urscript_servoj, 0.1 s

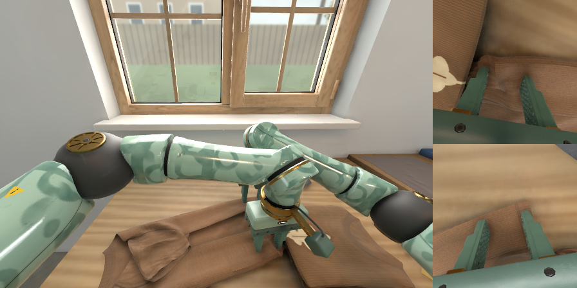R joints 102 23 -67 85 129 -136 -79, 622 -116 803, 0 1 -100, 14 -99 0, 40. L joints 126 -9 -98 83 -105 98 -111, 482 -122 803, -1 0 -100, -16 99 0, 40. Torso joints 103. Base. Head 0 26. Camera 279 0 1161, 90 0 -44, 0 -100 0
servoj([1.7772, 0.3977, -1.1777, 1.4824, 2.2511, -2.3708, -1.3701]) # right
rq_move(163) # right
servoj([2.1994, -0.1538, -1.7092, 1.4434, -1.8319, 1.7141, -1.9443]) # left
rq_move(163) # left
set_torso([0.103])
set_base([0.000, 0.000, 0.0000])
set_head([-0.0025, 0.4501])

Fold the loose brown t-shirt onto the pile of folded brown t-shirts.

servoj([1.7709, 0.3962, -1.1751, 1.4795, 2.2425, -2.3687, -1.3755]) # right
servoj([2.1953, -0.1545, -1.7118, 1.4448, -1.8341, 1.7104, -1.9411]) # left
